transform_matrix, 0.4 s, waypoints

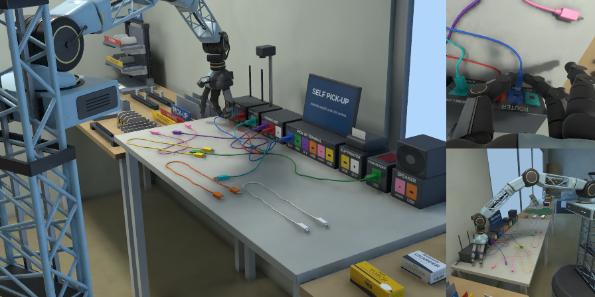R 947 91 57, 7 -3 -100, 33 94 0, 10, tips 0 -19 175, 30 95 176, 0 14 178, -30 94 176. Base. Camera -932 -1194 705, 78 53 -33, 55 -83 -4
matrix: -0.940 0.334 0.066 0.947 0.333 0.943 -0.026 0.091 -0.071 -0.002 -0.997 0.057; gripper: 0.010; thumb: 0.000 -0.019 0.175; index: 0.030 0.095 0.176; middle: 0.000 0.014 0.178; ring: -0.030 0.094 0.176
base: 0.000 0.000 0.000

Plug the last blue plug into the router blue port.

matrix: -0.939 0.335 0.075 0.963 0.336 0.942 0.009 0.081 -0.068 0.033 -0.997 0.057; gripper: 0.000; thumb: 0.000 -0.002 0.168; middle: 0.000 -0.014 0.164
